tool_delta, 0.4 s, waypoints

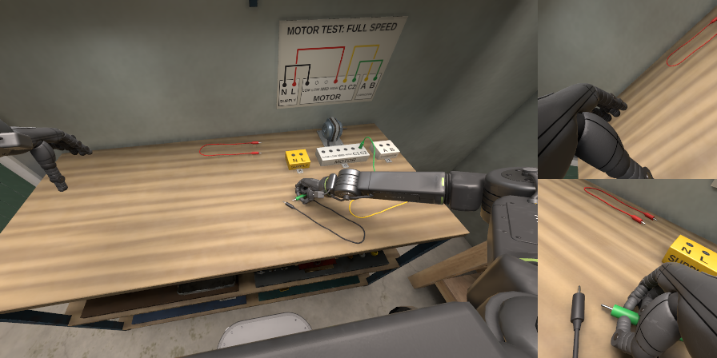R 107 572 389, -37 92 -15, -38 -1 93, 1, tips 15 28 90, 16 47 91, 5 37 57, -8 34 52, -17 33 47. L -395 287 272, 0 100 0, 15 0 -99, 81, tips 13 10 103, 18 -89 104, 3 -90 105, -11 -90 102, -24 -88 86. Base. Head -9 50. Camera 573, 0 77 64, 100 0 0

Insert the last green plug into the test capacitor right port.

R518499459500500500499t501504498i501495497m500500497r500500497l500500498 L500500500500500500500 B500500500 E500500
